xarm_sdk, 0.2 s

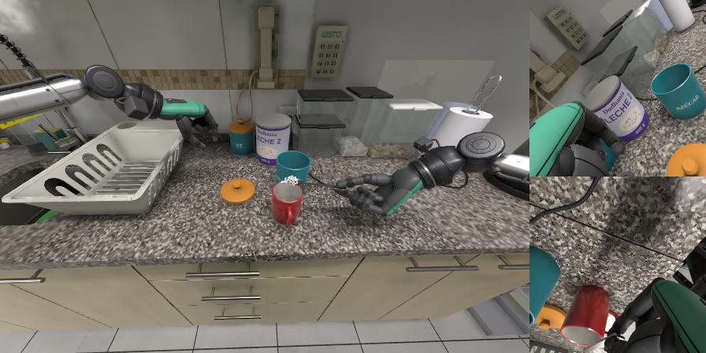R 440 -188 1029, 26 96 -7, -18 -3 -98, 0, tips 15 40 124, 17 52 125, 6 45 62, -10 43 56, -22 42 51. L 574 136 1081, 19 -23 -96, -59 75 -30, 12, tips 15 -28 124, 15 -65 126, 7 -44 74, -10 -40 66, -21 -39 60. Camera 145 -2 1307, 77 -2 -63, -3 -100 0
right.set_servo_cartesian([439.6, -187.9, 1029.2, -94.2, 9.4, -15.9])
right.set_gripper_position(0)
right.move_thumb(15.3, 40.2, 124.0)
right.move_index(16.6, 51.7, 125.3)
right.move_middle(6.4, 45.4, 62.3)
right.move_ring(-10.4, 43.2, 55.7)
right.move_little(-21.8, 41.6, 51.0)
left.set_servo_cartesian([573.6, 136.4, 1081.3, -162.8, 0.2, -141.9])
left.set_gripper_position(102)
left.move_thumb(14.9, -27.9, 124.1)
left.move_index(15.1, -65.2, 125.6)
left.move_middle(6.5, -43.8, 73.6)
left.move_ring(-9.8, -40.2, 66.4)
left.move_little(-21.0, -38.8, 59.6)

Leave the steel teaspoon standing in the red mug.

right.set_servo_cartesian([439.9, -184.9, 1027.4, -97.5, 8.9, -16.4])
right.move_thumb(22.0, 66.5, 111.8)
right.move_index(21.7, 27.4, 112.9)
right.move_middle(6.4, 44.5, 62.8)
right.move_ring(-10.1, 42.6, 55.8)
right.move_little(-21.1, 40.7, 51.8)
left.set_gripper_position(101)
left.move_thumb(14.8, -28.0, 124.1)
left.move_index(15.0, -64.9, 125.6)
left.move_middle(6.5, -43.8, 73.4)
left.move_ring(-9.8, -40.3, 66.3)
left.move_little(-20.8, -38.8, 59.6)
